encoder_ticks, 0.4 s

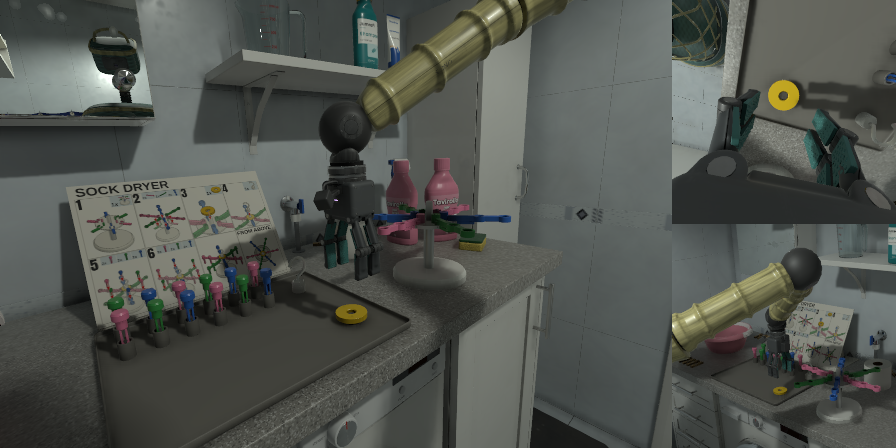R joints 120 35 44 107 108 58 -28, 719 -173 111, 0 0 -100, 100 -8 0, 70. Torso joints 753. Base. Camera 326 224 307, 72 -66 -22, -69 -72 -5
3412,2448,2546,3270,3272,2707,1726,70,753,0,0,2048

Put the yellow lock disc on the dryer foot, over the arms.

3371,2432,2534,3261,3239,2665,1747,70,754,0,0,2048
